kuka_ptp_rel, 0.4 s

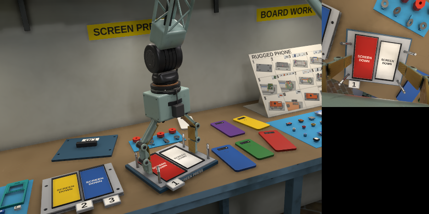R joints 77 36 116 0 28 -5, 180 -659 822, 0 0 -100, -95 -31 0, 173. Torso joints 27. Base. Camera 442 106 1277, -29 -91 -31, -94 33 -9

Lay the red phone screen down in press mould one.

PTP_REL {A1 3.93, A2 -2.64, A3 0.25, A4 -0.39, A5 2.72, A6 -10.22}
